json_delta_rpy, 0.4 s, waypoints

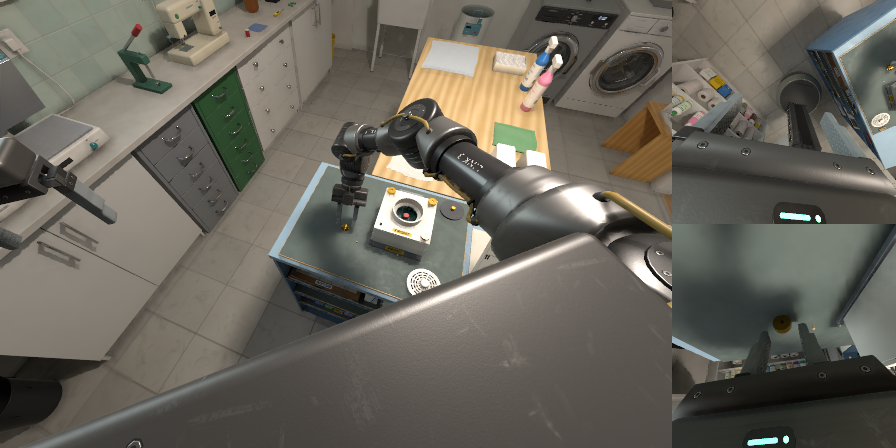R 517 -206 49, -45 28 -85, -53 -85 0, 40. L 410 280 453, 0 0 -100, 0 -100 0, 110. Base. Head -20 58. Camera 115 -24 739, 50 -18 -85, -34 -94 0

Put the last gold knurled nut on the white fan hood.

{"right": {"position": {"x": 0.0, "y": 1.0, "z": -18.1}, "rotation": {"roll": -0.1, "pitch": -0.2, "yaw": 1.6}}, "left": {"position": {"x": 0.1, "y": 0.5, "z": -0.2}}, "head": {"pan": 0.1, "tilt": 0.0}}
